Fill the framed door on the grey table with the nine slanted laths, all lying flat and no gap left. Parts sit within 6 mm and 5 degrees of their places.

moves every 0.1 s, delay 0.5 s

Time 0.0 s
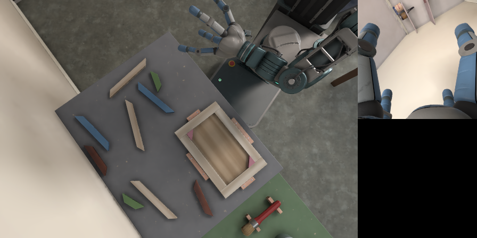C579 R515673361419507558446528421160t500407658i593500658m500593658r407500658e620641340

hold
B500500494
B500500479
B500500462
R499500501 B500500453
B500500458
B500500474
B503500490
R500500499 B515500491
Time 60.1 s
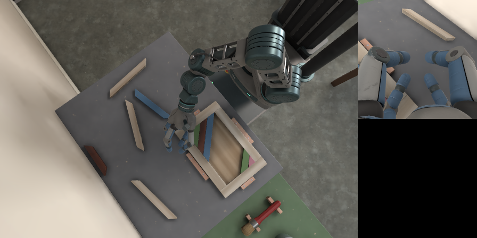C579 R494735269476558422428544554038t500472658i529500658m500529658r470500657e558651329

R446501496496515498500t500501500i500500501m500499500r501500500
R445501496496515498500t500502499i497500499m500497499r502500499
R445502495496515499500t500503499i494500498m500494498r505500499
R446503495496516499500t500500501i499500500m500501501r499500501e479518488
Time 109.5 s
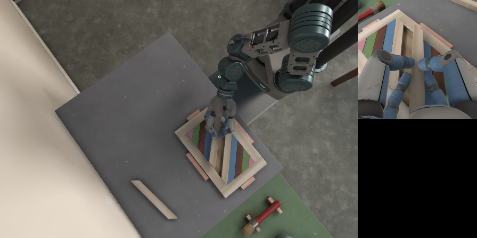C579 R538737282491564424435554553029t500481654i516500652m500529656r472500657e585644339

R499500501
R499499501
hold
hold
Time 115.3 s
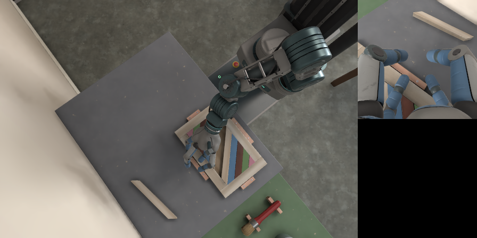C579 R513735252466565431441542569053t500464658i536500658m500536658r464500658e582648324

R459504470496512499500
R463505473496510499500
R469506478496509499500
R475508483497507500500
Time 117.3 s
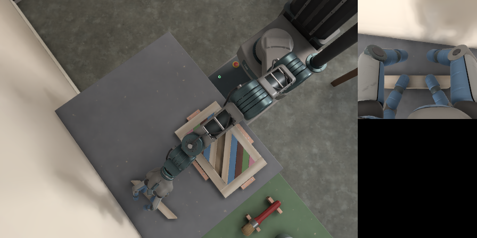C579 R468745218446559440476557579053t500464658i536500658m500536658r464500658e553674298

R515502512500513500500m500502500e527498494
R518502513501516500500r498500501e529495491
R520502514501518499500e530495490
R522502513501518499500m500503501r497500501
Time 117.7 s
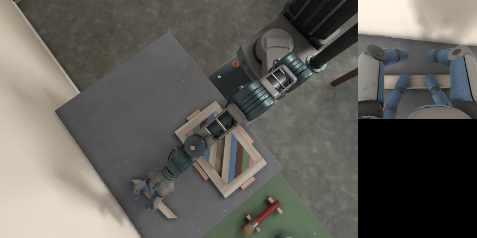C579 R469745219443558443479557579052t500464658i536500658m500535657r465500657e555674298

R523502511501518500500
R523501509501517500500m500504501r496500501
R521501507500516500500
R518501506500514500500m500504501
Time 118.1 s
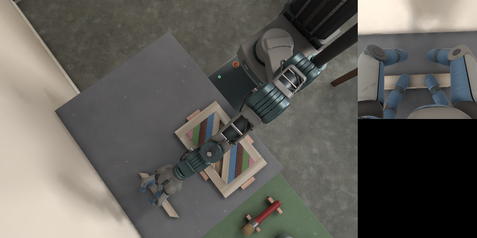C579 R475745225432558455495558582051t500464658i536500658m500535657r466500657e564672296

R515502504501511500500m500504501r496500500
R512502503501509500500
R510502502501507500500m500504501
R507502501500505500500r496500501
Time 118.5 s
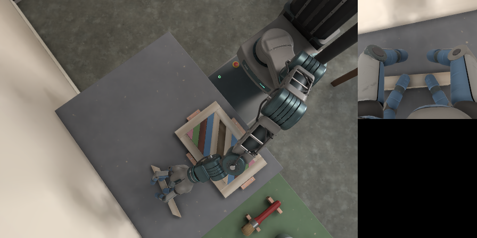C579 R483745230424559472515558580051t500464658i536500658m500535657r466500657e576671291

R505502500500503499500
hold
R501502500m500505502
hold
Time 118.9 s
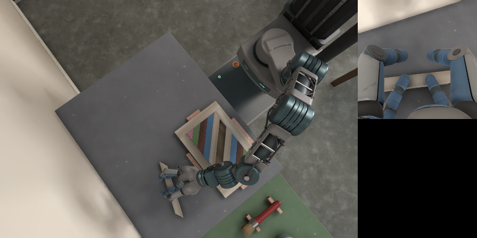C579 R489745232420558485527558577052t500464658i536500658m500535657r464500657e583674287

hold
R500494500r496500502
R500486500501499500500m500505501
R499481500500494500500m500501500r500500501
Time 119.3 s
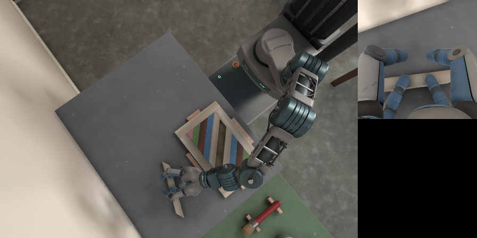C579 R490745232420559487530558576052t500464658i536500658m500535658r464500657e583675286

R500482501500488500500m500498499r503500499
R499485502500484500500m500497499
R500490501500482499500m500497499
R500494501500481499500
R499496501500481499500
R499498501500481500500
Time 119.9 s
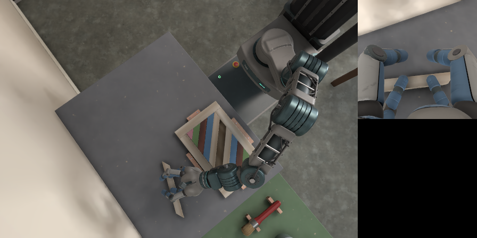C579 R490740232421559484527557578056t500464658i536500658m500540659r460500659e584671288

R499499501499481500500
R499500501499480499500
R499500502500480499500
R499500501500481499500
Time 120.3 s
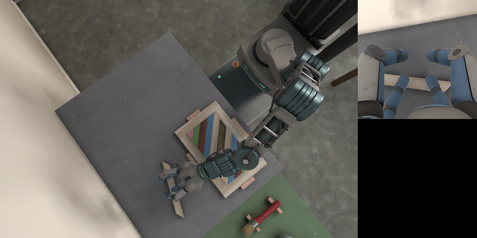C579 R491736232427559466507557582053t500464658i536500658m500537658r463500658e583662298

R499500501500481499500e478504513
R499500501500480499500
R499500501500480500500
R498501501500481500500
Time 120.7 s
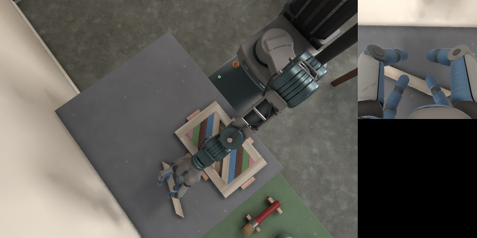C579 R491735231441559445481557580053t500464658i536500658m500536658r464500658e575658307

R499501500500481499500
R499501500500480499500
R499501501500480499500
R498502501500480499500
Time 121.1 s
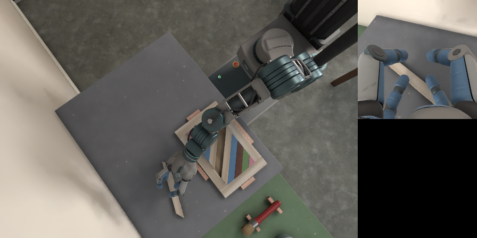C579 R492735231459560431460556572053t500464658i536500658m500536658r464500658e566659312

R499502501500481499500
R499504501500481500500
R499504500499481500500
R499505500500482499500
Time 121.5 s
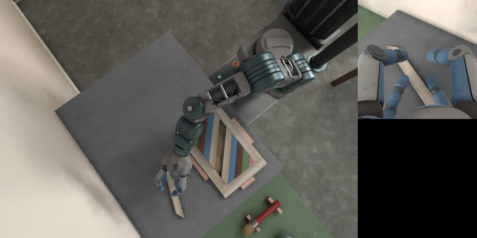C579 R492735231477560423444556561053t500464658i536500658m500536658r464500658e557661315

R499507501500484499500
R500507501500487500500
R500508501500490500500
R500509500499493500500
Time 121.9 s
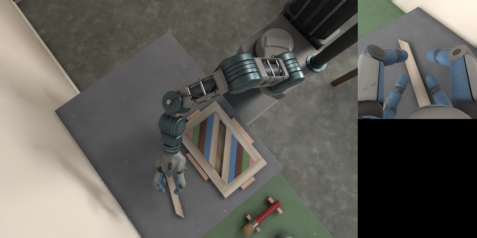C579 R492736231499560420430556544053t500464658i536500658m500536658r464500658e543667316

R500509500499496500500
R500506500
hold
R500500500
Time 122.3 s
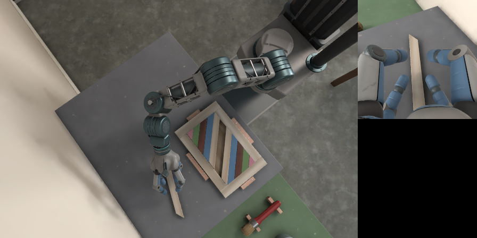C579 R492739232519561423421556525053t500464658i536500658m500536658r464500658e527677317

hold
hold
R500508499
R500515498501500499500t500501500i499500500r501500500
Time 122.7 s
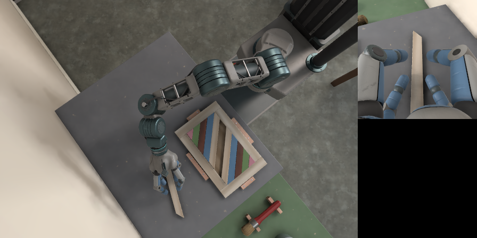C579 R493742232523560423420556520053t500464658i536500658m500536658r464500658e525680317

R501517498t500504499i494500499m500494499r506500499
R500514500t500505500i495500500m500495500r505500500
R500509501t500505500i495500500m500495500r505500500
Rt500504500i496500500m500496500r504500500e501506499
R500502500t500505500i495500500m500495500r505500500
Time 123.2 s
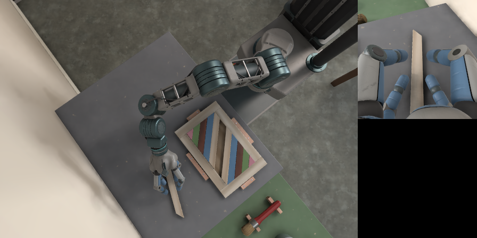C579 R493744232523560424420556520053t500464658i536500658m500536658r464500658e525680317

Rt500501500i498500500m500498500r502500500
R500500500t500503499i495500498m500494498r505500498
Rt500505497i492500496m500490496r510500496
Rt500506497i490500495m500489495r512500495
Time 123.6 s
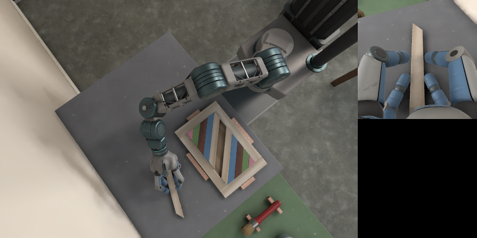C579 R493749231523560424420557521043t500469657i531500657m500531657r469500657e524683316

Ri493500497
Rr510500496
R500495500m500490496
R500488500
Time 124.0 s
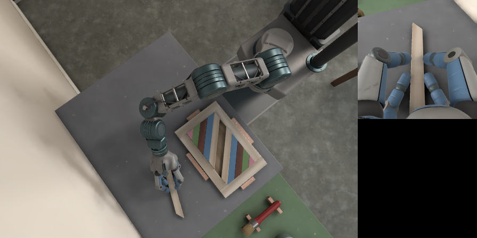C579 R493749231523561424420557521038t500473657i526500657m500529657r471500657e524684316

R502478502
R504469504500501500500
R512466510500503500500
R524470519500505500500
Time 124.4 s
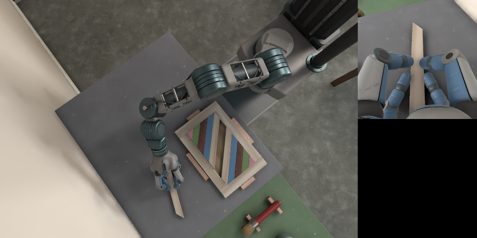C579 R493749231523561424420557521031t500478654i518500653m500528657r472500657e524684316

R534477527501507500500
R539486531501508500500
R541494532501509500500e557468515
R541499532502509500500e557473515
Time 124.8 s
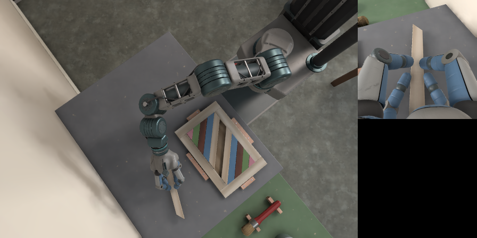C579 R494739233522561424421557522031t500478654i518500653m500528657r472500657e526679317

R541500532502508500500
R540501533502508500500
R540501533502509500500
R541502532502509500500
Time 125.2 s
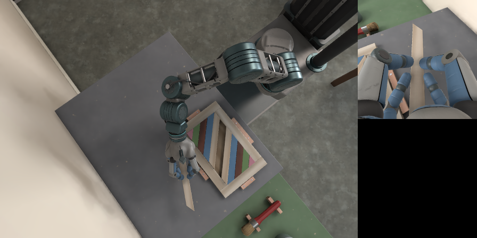C579 R510731246512561421424556532031t500478654i518500653m500528657r472500657e551659324

R538505530502508499500
R534508527502507499500
R527511523501505500500
R521514517501504500500
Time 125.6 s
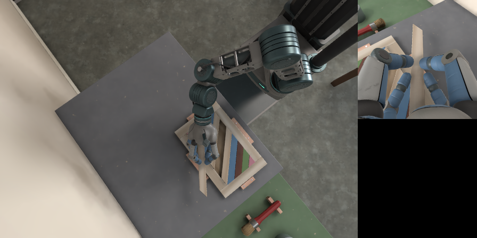C579 R524731258503562422428556541031t500478654i518500653m500528657r472500657e568652329

R513515511
R506513505501501499500
R501509502
hold
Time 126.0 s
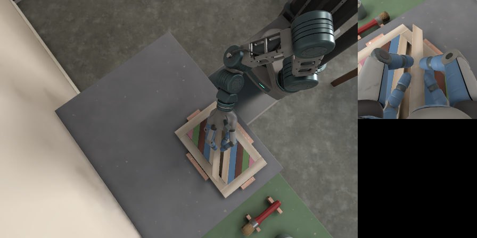C579 R541733271493563423434555551031t500478654i518500653m500528657r472500657e589644335

R500501500
hold
hold
R499501499500500499500
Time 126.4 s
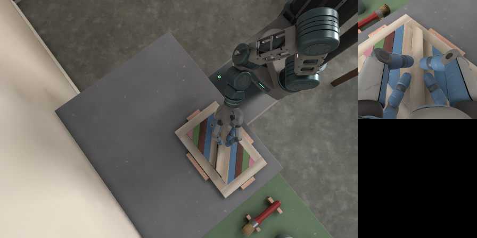C579 R544739274491564423435555553031t500478654i518500653m500528657r472500657e589645336

R499503498501500498500
R499507498501499498500
R500509499
R500509500e494506503
R500508500
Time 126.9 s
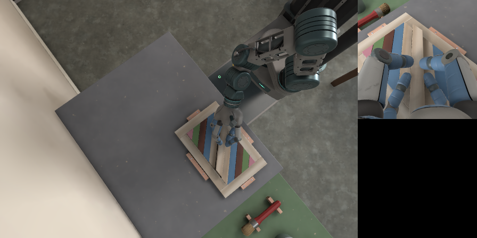C579 R544739274491564424435555553031t500478654i518500653m500528657r472500657e589645336

R501505500
R499503499
R499500498t500497501i504500501m500494497r506500497
R500498498t500491502i511500503m500501499r499500499
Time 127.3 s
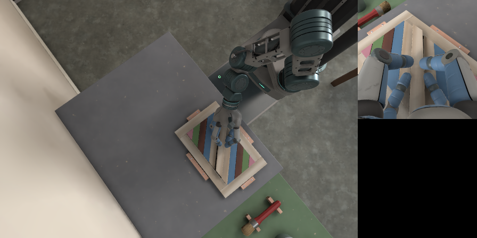C579 R544742274493565424436556553031t500478654i518500653m500528657r472500657e586646336

R500497499t500487503i517500505m500507501r493500501
R500497500t500489502i515500504m500507501r493500501
Rm500507501r493500501
Rm500503500r497500500
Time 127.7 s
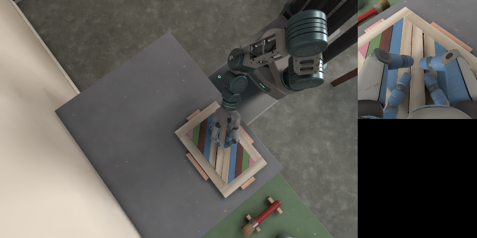C579 R544744273493565424436556553031t500478654i518500653m500528657r472500657e584647337

Rm500501500
hold
hold
R500492500
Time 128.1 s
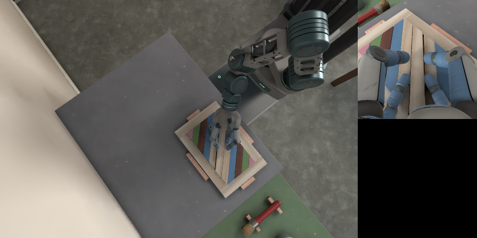C579 R544743273493565424436556553048t500466657i532500657m500533657r467500657e585647336

R500482501t500497500i503500500m500504501r497500500
R497470504
R492463509t500495500i505500500m500506500r495500500
R483467521i504500500m500504500
R474477533500500501500t500495500i506500500m500505500r495500500
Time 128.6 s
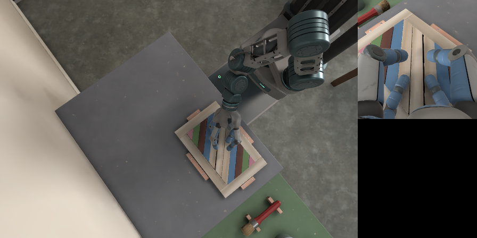C579 R544743273493565424436556553052t500464657i536500658m500535657r464500657e585647336

R468489540r496500500
R467497542t500495500i506500500m500506500r494500500
R469500541t500496500
R472500537500500501500t500495500i505500500m500506500r494500500
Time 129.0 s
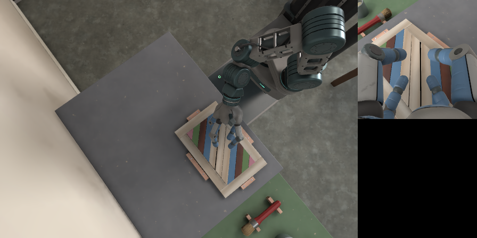C579 R541729277493565424436555554062t500459657i540500658m500541658r460500657e593643337

R477501530t500496500i504500500
R482501524t500495500i506500500m500505500r495500500e482508513
R487500517t500496500m500504500r496500500
R492500510
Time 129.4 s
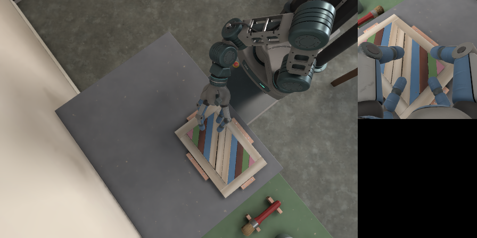C579 R529726292492565424436555554071t500455657i545500658m500545658r455500657e586643340

R496500504
hold
hold
hold
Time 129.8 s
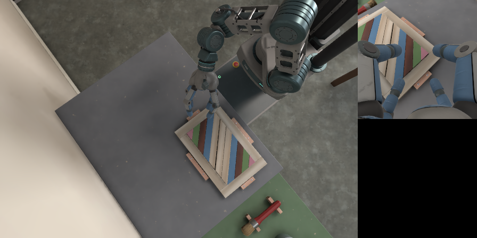C579 R519726304492565424435554553081t500450657i550500658m500550658r450500657e576646346

hold
hold
hold
hold
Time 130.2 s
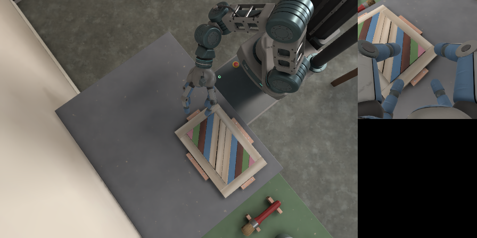C579 R518726306492565424435554553085t500448657i552500658m500552658r448500657e573647348

hold
hold
hold
hold
